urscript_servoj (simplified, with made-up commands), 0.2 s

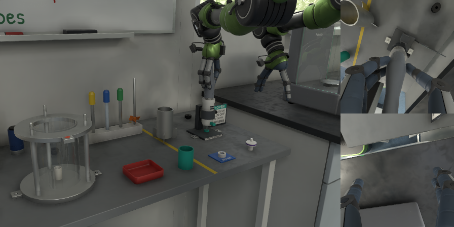R joints 0 39 38 0 -116 0, 601 -222 145, 0 0 -100, 100 0 0, 126, tips 0 -75 146, 12 74 147, -12 74 147. L joints -14 30 61 29 -68 125, 653 30 188, -3 5 -100, 44 -90 -6, 24, tips 0 21 144, 12 -20 146, -12 -20 146. Torso joints 816. Base. Camera -256 707 436, 83 -48 -31, -49 -87 3
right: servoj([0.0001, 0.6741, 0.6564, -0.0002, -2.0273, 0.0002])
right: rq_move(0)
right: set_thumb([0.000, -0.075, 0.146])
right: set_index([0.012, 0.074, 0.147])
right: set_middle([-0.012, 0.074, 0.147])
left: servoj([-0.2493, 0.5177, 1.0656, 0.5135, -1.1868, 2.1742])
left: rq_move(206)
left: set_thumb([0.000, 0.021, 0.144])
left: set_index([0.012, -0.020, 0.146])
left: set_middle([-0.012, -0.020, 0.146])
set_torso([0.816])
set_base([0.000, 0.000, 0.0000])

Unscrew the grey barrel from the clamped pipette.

right: servoj([0.0001, 0.6750, 0.6542, -0.0002, -2.0260, 0.0002])
left: servoj([-0.2384, 0.5577, 1.0014, 0.5869, -1.2962, 1.9284])
left: rq_move(201)
left: set_thumb([0.000, 0.023, 0.144])
left: set_index([0.012, -0.022, 0.146])
left: set_middle([-0.012, -0.022, 0.146])
set_base([0.000, 0.000, 0.0001])
